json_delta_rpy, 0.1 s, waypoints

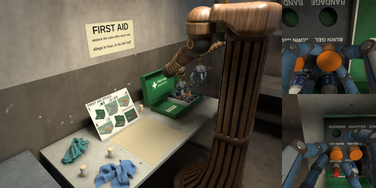R 348 -551 989, 0 0 -100, 79 62 0, 52, tips 0 -19 179, 52 0 179, 0 52 179, -17 0 179. L 460 -376 863, 0 0 -100, -61 79 0, 45, tips 0 32 178, 33 0 177, 0 -32 178, -32 0 178. Base. Camera -291 1266 1678, 56 -73 -40, -81 -59 -5

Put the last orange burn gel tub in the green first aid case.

{"right": {"position": {"x": 0.0, "y": 0.6, "z": 0.2}, "thumb": {"thumb_x": 0.0, "thumb_y": 0.1, "thumb_z": -0.1}, "index": {"index_x": -0.1, "index_y": 0.1, "index_z": 0.1}, "middle": {"middle_x": -0.9, "middle_y": 0.4, "middle_z": -0.2}, "ring": {"ring_x": 0.5, "ring_y": -0.1, "ring_z": 0.1}}, "left": {"position": {"x": -0.2, "y": 0.0, "z": -0.1}, "rotation": {"roll": -0.5, "pitch": -0.5, "yaw": -0.2}, "grip": 0.28, "thumb": {"thumb_x": 0.0, "thumb_y": 5.2, "thumb_z": 0.4}, "index": {"index_x": 4.9, "index_y": -0.1, "index_z": 0.5}, "middle": {"middle_x": 0.0, "middle_y": -5.2, "middle_z": 0.6}, "ring": {"ring_x": -5.2, "ring_y": 0.1, "ring_z": 0.6}}, "base": {"forward": -0.1, "left": -0.2, "turn_left": 0.0}}
